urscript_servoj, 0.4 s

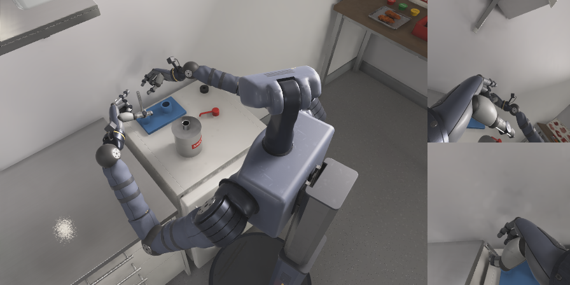R joints 51 30 -39 67 63 -35 54, 763 -169 217, 30 80 -51, 93 -36 0, 27, tips 15 17 124, 15 76 125, 6 43 75, -10 40 66, -21 39 60. L joints 34 15 -8 110 75 -60 48, 550 39 421, -10 -99 -14, -97 13 -20, 72, tips 15 12 123, 16 -105 124, 6 -44 74, -10 -40 67, -21 -39 59. Torso joints 790. Base. Camera -149 509 1220, 39 -48 -79, -80 -60 -3
servoj([0.8825, 0.5191, -0.6727, 1.1770, 1.1039, -0.6093, 0.9342]) # right
rq_move(182) # right
set_thumb([0.015, 0.017, 0.124]) # right
set_index([0.015, 0.076, 0.125]) # right
set_middle([0.006, 0.043, 0.075]) # right
set_ring([-0.010, 0.040, 0.066]) # right
set_little([-0.021, 0.039, 0.060]) # right
servoj([0.6011, 0.2678, -0.1434, 1.9116, 1.3118, -1.0458, 0.8307]) # left
rq_move(64) # left
set_thumb([0.015, 0.012, 0.123]) # left
set_index([0.016, -0.105, 0.124]) # left
set_middle([0.006, -0.044, 0.074]) # left
set_ring([-0.010, -0.040, 0.067]) # left
set_little([-0.021, -0.039, 0.059]) # left
set_torso([0.790])
set_base([0.000, 0.000, 0.0000])

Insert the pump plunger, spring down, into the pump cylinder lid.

servoj([0.8829, 0.5174, -0.6714, 1.1691, 1.1023, -0.6054, 0.9331]) # right
rq_move(181) # right
set_index([0.015, 0.077, 0.125]) # right
set_ring([-0.010, 0.040, 0.067]) # right
servoj([0.6015, 0.2676, -0.1433, 1.9108, 1.3127, -1.0460, 0.8299]) # left
set_index([0.016, -0.106, 0.124]) # left
set_middle([0.006, -0.043, 0.075]) # left
set_base([0.000, 0.000, 0.0003])
